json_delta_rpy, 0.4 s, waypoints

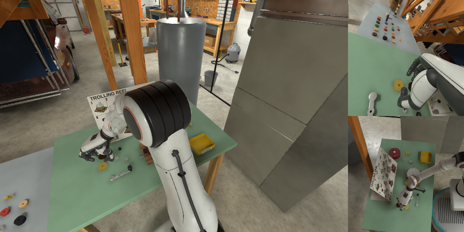R 598 173 52, 2 2 -100, 57 82 2, 28, tips 23 32 154, 24 100 156, 9 62 106, -14 57 94, -31 55 85. Base. Camera 12 109 721, 64 -43 -63, -56 -83 0

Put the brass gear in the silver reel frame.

{"arm": {"position": {"x": -0.7, "y": -1.9, "z": -41.8}, "rotation": {"roll": 0.4, "pitch": 0.0, "yaw": 0.0}, "thumb": {"thumb_x": 0.1, "thumb_y": -0.2, "thumb_z": 0.0}, "index": {"index_x": -0.1, "index_y": 0.2, "index_z": 0.1}, "middle": {"middle_x": 0.0, "middle_y": 0.0, "middle_z": 0.1}, "ring": {"ring_x": -0.1, "ring_y": 0.0, "ring_z": 0.1}, "little": {"little_x": 0.3, "little_y": 0.0, "little_z": 0.1}}}
